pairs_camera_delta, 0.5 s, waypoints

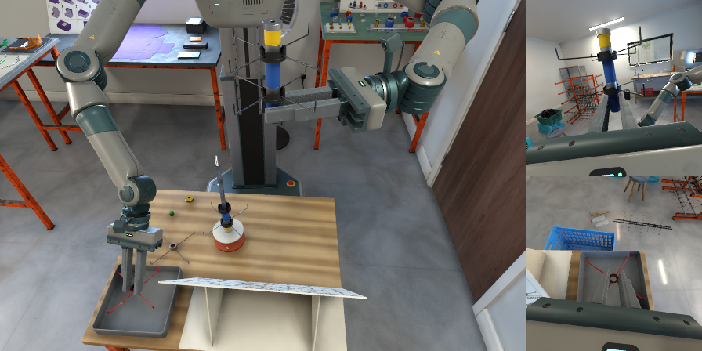R -340 290 869, -11 98 18, -97 -15 19, 20. L 12 -106 538, -98 17 -13, -21 -68 70, 21. Base. Camera 898, -3 -71 -70

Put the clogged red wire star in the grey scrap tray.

R: position x=+3 y=+40 z=+40 grip=-20 | L: position x=+0 y=+0 z=+0 rotation rx=+0.0 ry=-0.1 rz=+0.1 grip=-21 | base forward=+0 left=+0 turn_left=+0.0
